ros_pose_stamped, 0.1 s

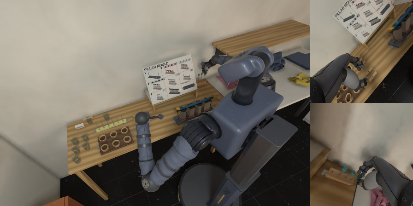R 655 -488 141, 0 0 -100, 94 -34 0, 11, tips 15 34 124, 23 61 125, 7 58 125, -10 40 66, -22 39 60. L 430 268 217, 0 0 -100, -87 50 0, 31, tips 16 -24 124, 24 -70 125, 7 -70 125, -10 -40 66, -22 -39 59. Base. Camera -176 536 1097, 60 -34 -72, -56 -83 -8
right_pose: {position: {x: 0.6553, y: -0.4882, z: 0.1409}, orientation: {x: -0.820, y: -0.573, z: 0.000, w: 0.001}}
right_gripper: {position: 0.0106}
right_thumb: {thumb_x: 0.0150, thumb_y: 0.0338, thumb_z: 0.1243}
right_index: {index_x: 0.0234, index_y: 0.0607, index_z: 0.1250}
right_middle: {middle_x: 0.0066, middle_y: 0.0581, middle_z: 0.1251}
right_ring: {ring_x: -0.0097, ring_y: 0.0404, ring_z: 0.0658}
right_little: {little_x: -0.0217, little_y: 0.0387, little_z: 0.0596}
left_pose: {position: {x: 0.4299, y: 0.2676, z: 0.2167}, orientation: {x: -0.499, y: 0.866, z: -0.001, w: 0.001}}
left_gripper: {position: 0.0310}
left_thumb: {thumb_x: 0.0158, thumb_y: -0.0239, thumb_z: 0.1238}
left_index: {index_x: 0.0236, index_y: -0.0696, index_z: 0.1252}
left_middle: {middle_x: 0.0065, middle_y: -0.0701, middle_z: 0.1248}
left_ring: {ring_x: -0.0101, ring_y: -0.0400, ring_z: 0.0658}
left_little: {little_x: -0.0217, little_y: -0.0392, little_z: 0.0592}
base: {forward: 0.0000, left: 0.0000, turn_left: 0.000}

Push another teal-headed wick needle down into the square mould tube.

right_gripper: {position: 0.0043}
right_thumb: {thumb_x: 0.0150, thumb_y: 0.0352, thumb_z: 0.1243}
right_index: {index_x: 0.0234, index_y: 0.0567, index_z: 0.1250}
right_middle: {middle_x: 0.0066, middle_y: 0.0561, middle_z: 0.1252}
right_ring: {ring_x: -0.0097, ring_y: 0.0405, ring_z: 0.0658}
right_little: {little_x: -0.0215, little_y: 0.0387, little_z: 0.0596}
left_gripper: {position: 0.0306}
left_thumb: {thumb_x: 0.0157, thumb_y: -0.0240, thumb_z: 0.1238}
left_index: {index_x: 0.0236, index_y: -0.0695, index_z: 0.1251}
left_ring: {ring_x: -0.0101, ring_y: -0.0402, ring_z: 0.0652}
left_little: {little_x: -0.0215, little_y: -0.0392, little_z: 0.0593}
